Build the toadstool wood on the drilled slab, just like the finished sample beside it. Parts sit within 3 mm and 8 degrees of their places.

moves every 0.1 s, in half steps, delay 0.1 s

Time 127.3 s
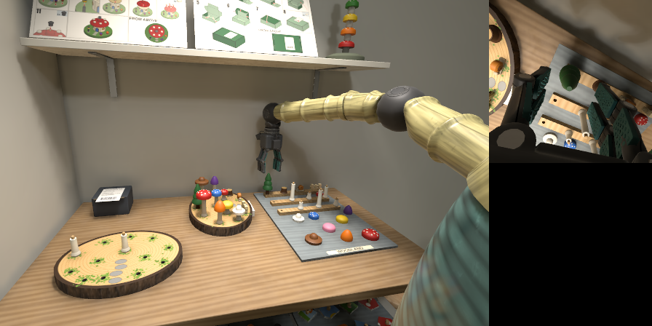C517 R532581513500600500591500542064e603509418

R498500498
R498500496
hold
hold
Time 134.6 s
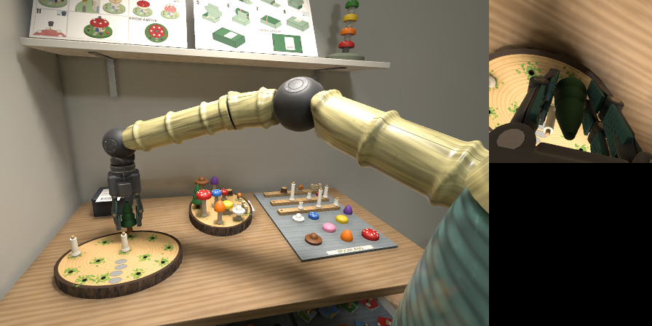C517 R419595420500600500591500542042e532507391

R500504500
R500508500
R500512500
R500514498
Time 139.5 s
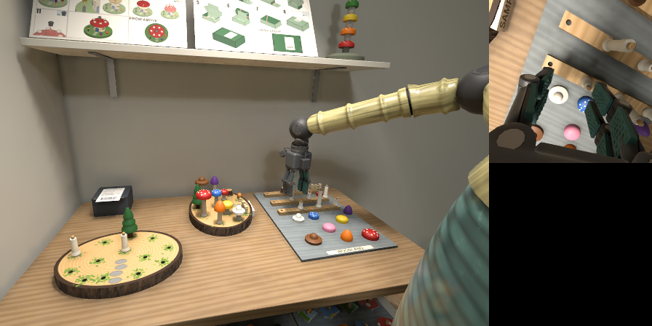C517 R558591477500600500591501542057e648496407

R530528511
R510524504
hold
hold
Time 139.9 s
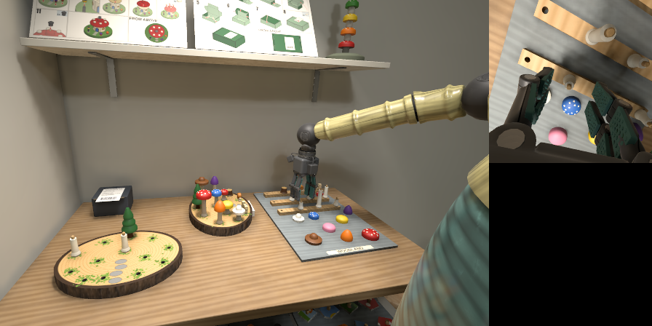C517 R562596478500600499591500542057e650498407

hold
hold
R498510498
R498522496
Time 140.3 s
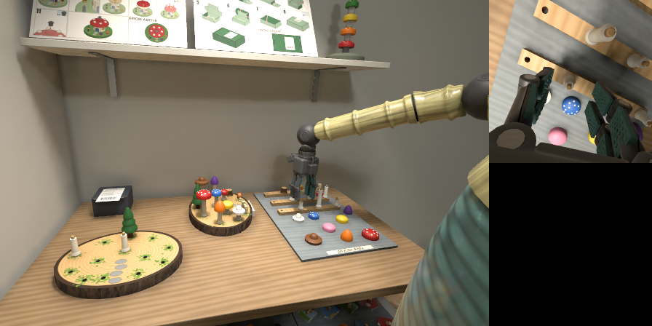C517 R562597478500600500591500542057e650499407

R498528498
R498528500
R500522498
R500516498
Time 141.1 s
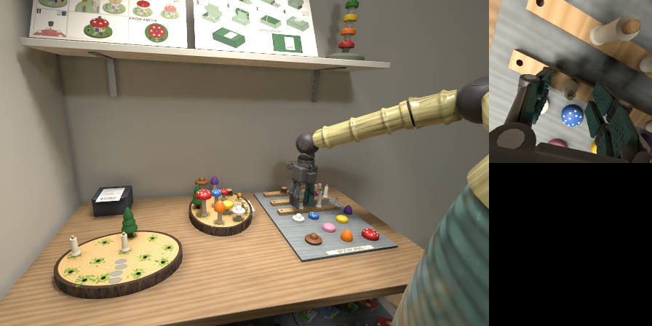C517 R561604478500600500591500542057e648501409

R500500498500500500460
R498500500500500500460
R498498500502500500468
hold
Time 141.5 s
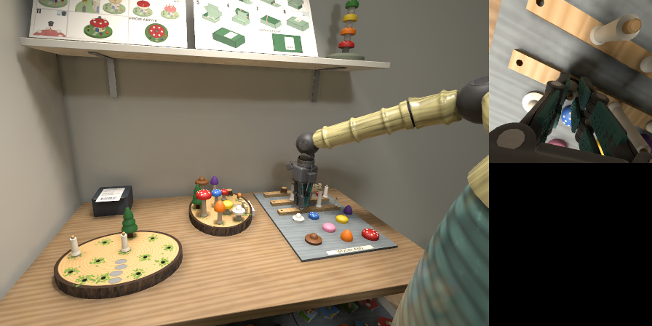C517 R561604478500600500591500542010e648501409

R500498498500500500500
R500490500e504504500
R500474500e508498496
R498450498
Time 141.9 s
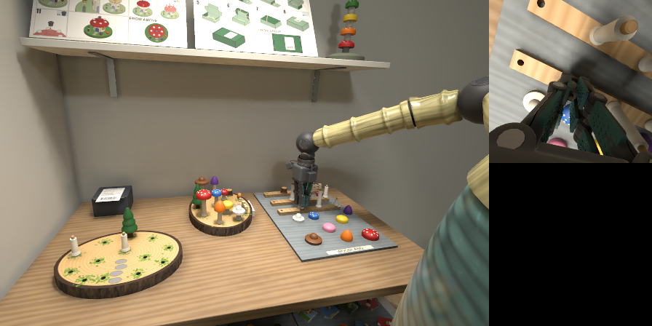C517 R562601478500600500591500542010e650501408

R492426496
R480412487e498464486
R465410477e490462488
R447422469e476460491
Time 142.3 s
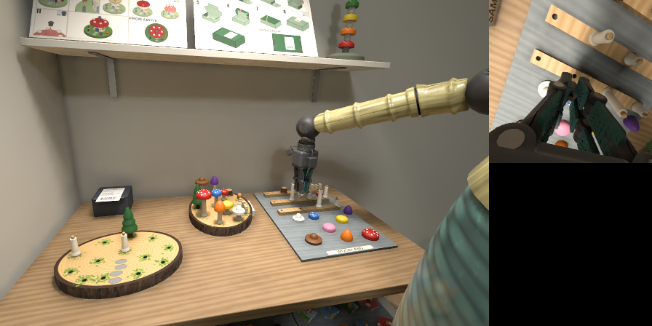C517 R558584475500600500591500542010e649493405

R429440458e462464497
R413464450e452470503
R409484446e446478507
R409496446e442482506
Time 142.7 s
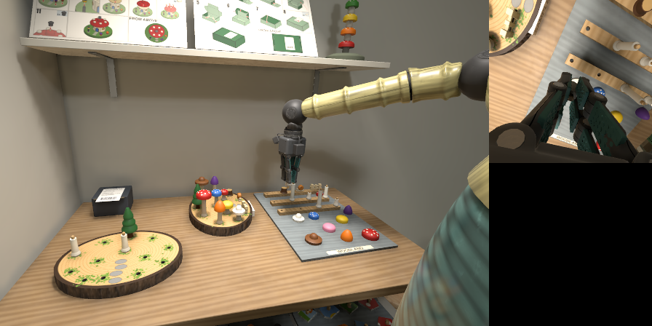C517 R540575465500600500591499542010e639486405

R409504446e440486506
R407506444e436488508
R407506444e434488506
R407506444e430488504
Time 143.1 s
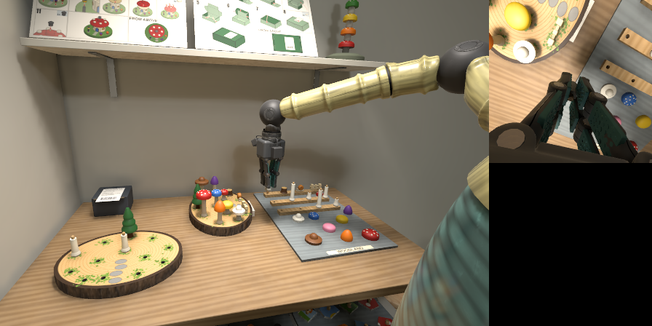C517 R523576455500600500591499542010e629483406

R407506444e428492504
R409506446e428494502
R409506446e424494500
R407506444e422496498
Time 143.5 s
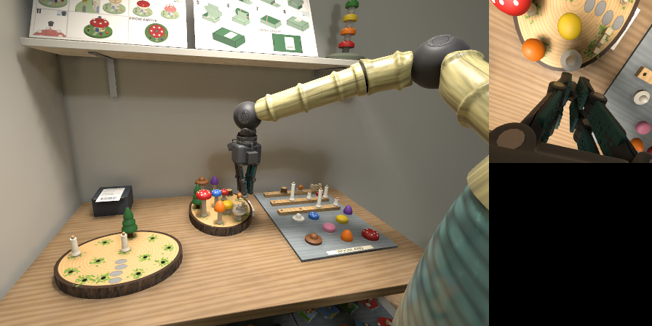C517 R500578441500600500591499542010e608481407

R407506444e422496496
R409506446e420500494
R409504446e420500490
R409506446e418502488
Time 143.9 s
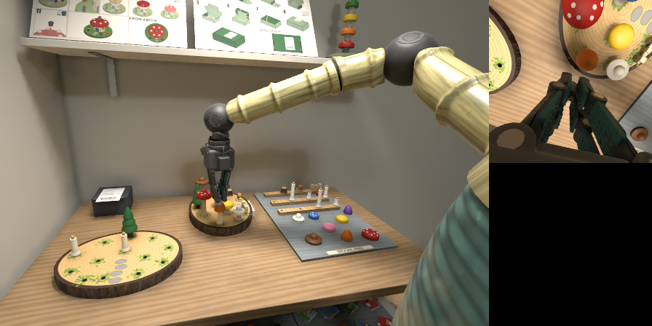C517 R480579429501600500591499542010e590480405

R407506444e418504486
R407506444e418506484
R409506446e416508480
R409506446e419510478
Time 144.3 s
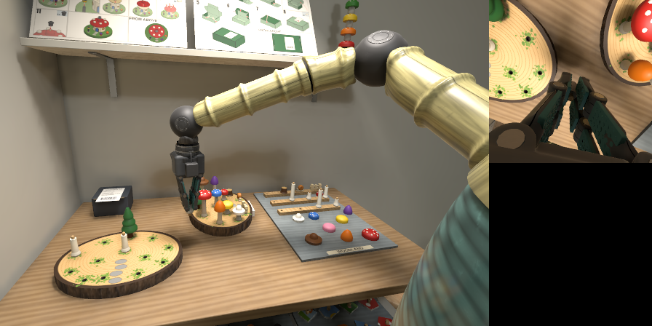C517 R459580417501600500591499542010e571482401

R409506444e419514476
R409506444e417514472
R409506446e419518470
R407504446e419520466
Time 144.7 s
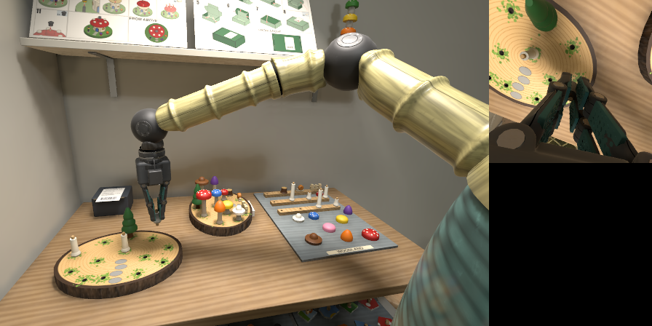C517 R439582404501600500591499542010e552485395

R409506446e419522464
R409508444e419524460
R409510444e419528456
R409514446e419534454
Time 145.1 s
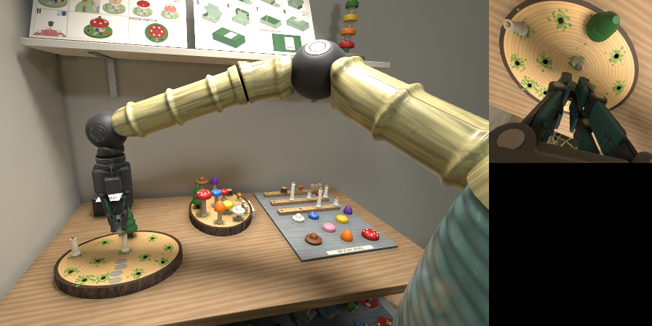C517 R419583392501600500591499542010e534491386

R411520448e419540452
R421534452e427546456
R437548460
R459550475
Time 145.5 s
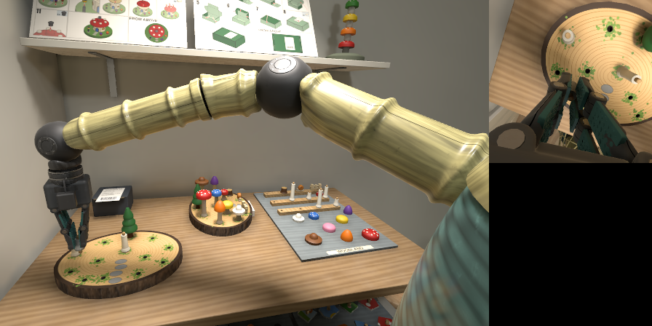C517 R402591382501600500591499542010e517501376

R482544490
R496530498
R502512502
hold
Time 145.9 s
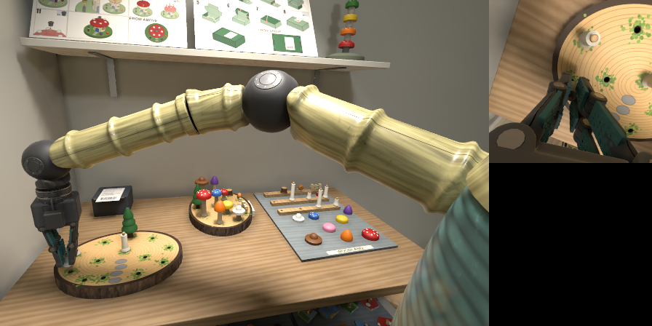C517 R399597380500600500591500542010e514505375

hold
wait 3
R502500502
hold
hold
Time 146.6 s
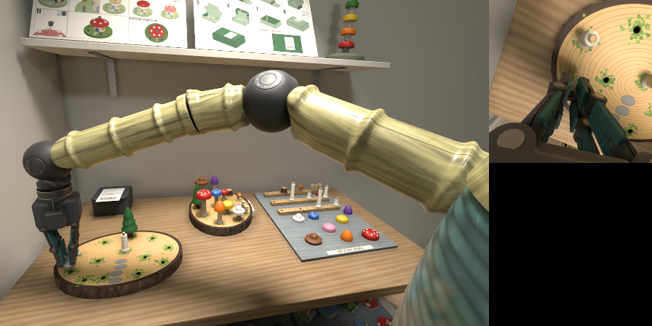C517 R400597381500600500591500542010e515505375

hold
R500504500
R498508500
R498512500
R500516500
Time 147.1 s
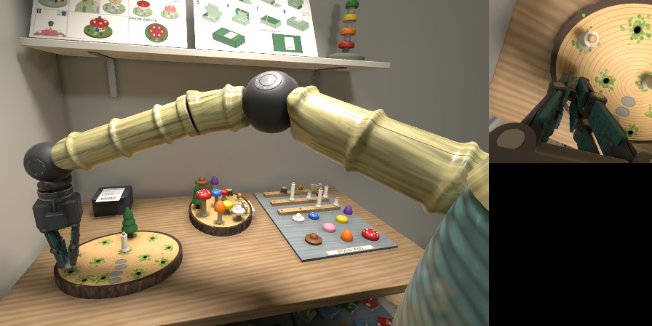C517 R399599381500600500591500542010e514506375

R500520500
R500522500
R500514500
Re502510506
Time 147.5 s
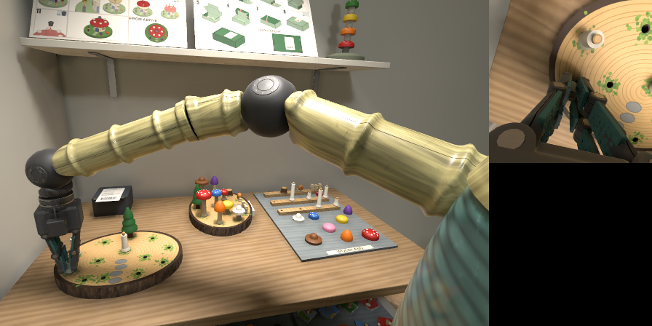C517 R399602381500600500591500542010e513508375

hold
hold
R500506500498500500526
hold
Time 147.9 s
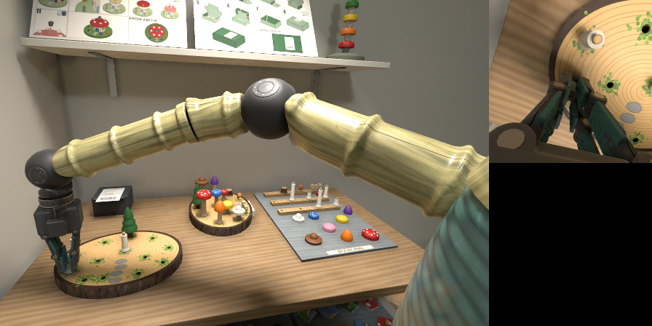C517 R399602381500600500591500542010e514509376

R502506500500500500500
hold
R500494500
R500478498
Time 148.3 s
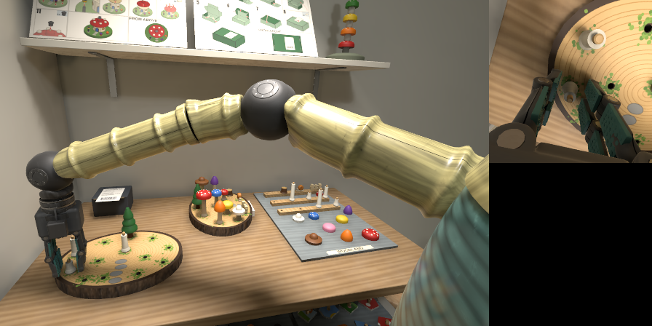C517 R399603381500600500591500542036e514509376

R500460500
R504436502
R510422508
R533426525e539456521
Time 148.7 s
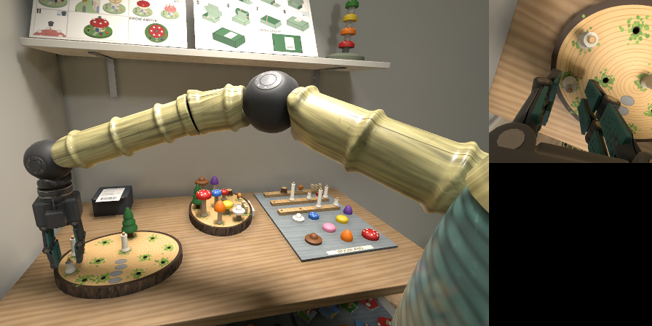C517 R400592381500600500591500542036e516501375

R559440544e561454540
R577460558e573456546
R582478560e577464548
R584490560e577474548
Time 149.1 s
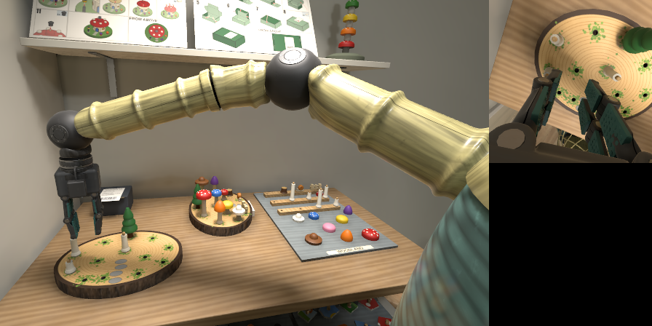C517 R413581391500600500591500542036e531492385

R584496564e577478546
R586500564e577484544
R584498562e577486540
R584498562e577488536
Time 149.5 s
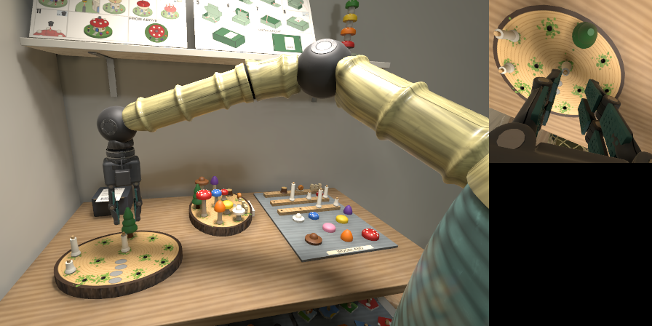C517 R432580405500600500591500542036e549487394

R584498564e575488532
R584500562e575490530
R584500562e575494528
R584498562e575496526
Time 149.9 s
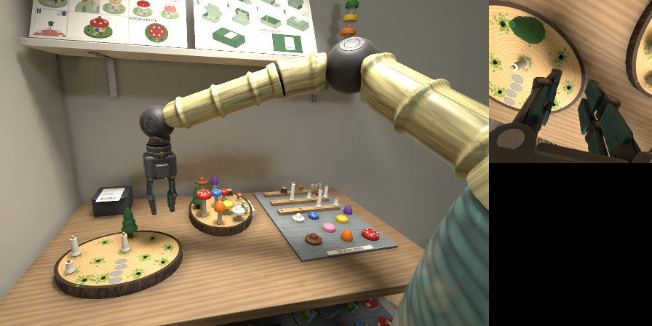C517 R451580419500600500591501542036e566485401

R586498562e575496524
R584498562e574498520
R584500562e572500518
R584500562e572502516
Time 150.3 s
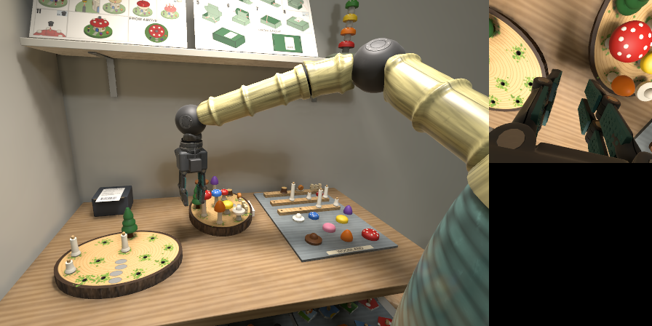C517 R469580433500600500591501542036e582485406

R584498564e572502514
R584500562e570506512
R584500562e566508512
R584500562e566508510
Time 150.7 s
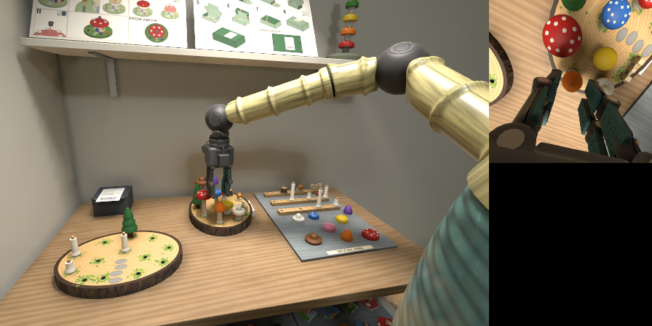C517 R488580447500600500591501542036e598486409

R584498562e566508508
R584498560e562510506
R584500562e560512504
R584500562e558512501
